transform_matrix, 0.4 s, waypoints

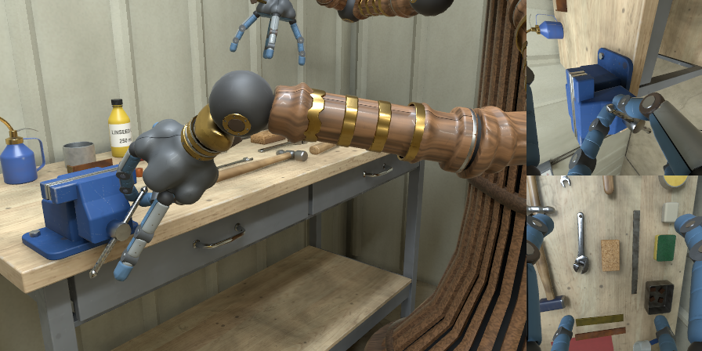R 548 -370 287, 22 4 -98, 0 -100 -4, 195, tips 0 -110 179, 109 0 179, 0 109 179, -109 0 179. L 804 437 93, 62 -53 -58, -78 -31 -54, 0, tips 0 11 179, 140 0 163, 0 -8 178, -139 0 164. Camera 626 1183 334, -3 -96 -28, -100 4 -3
right matrix: 0.977 -0.003 0.215 0.548 -0.010 -0.999 0.035 -0.370 0.215 -0.036 -0.976 0.287; gripper: 0.195; thumb: 0.000 -0.110 0.179; index: 0.109 0.000 0.179; middle: 0.000 0.109 0.179; ring: -0.109 0.000 0.179
left matrix: -0.109 -0.780 0.616 0.804 -0.787 -0.311 -0.533 0.437 0.608 -0.543 -0.580 0.093; gripper: 0.000; thumb: 0.000 0.011 0.179; index: 0.140 0.000 0.163; middle: 0.000 -0.008 0.178; ring: -0.139 0.000 0.164

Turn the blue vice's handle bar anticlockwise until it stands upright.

right matrix: 0.976 -0.003 0.217 0.548 -0.010 -0.999 0.035 -0.370 0.216 -0.036 -0.976 0.287
left matrix: -0.008 -0.785 0.619 0.816 -0.709 -0.433 -0.557 0.452 0.706 -0.443 -0.553 0.104; thumb: 0.000 -0.002 0.172; index: 0.129 0.000 0.171; middle: -0.001 0.008 0.168; ring: -0.128 0.000 0.172
